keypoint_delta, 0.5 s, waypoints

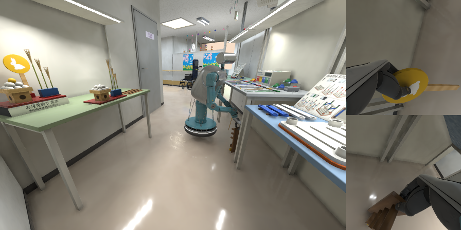R 758 704 1322, 0 100 6, 40 5 -92, 6, tips 14 32 124, 21 53 125, 5 54 125. L 880 689 1723, 19 88 44, -90 -2 43, 3, tips 14 -35 124, 19 -53 126, 4 -54 125. Base. Camera 1036, -1 37 93, 100 1 0

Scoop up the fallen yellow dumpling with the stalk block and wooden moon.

R497499509503500494498500505t506530487i498476487m500491495 L500499500504501498495501502t501476490i500516493m500507496
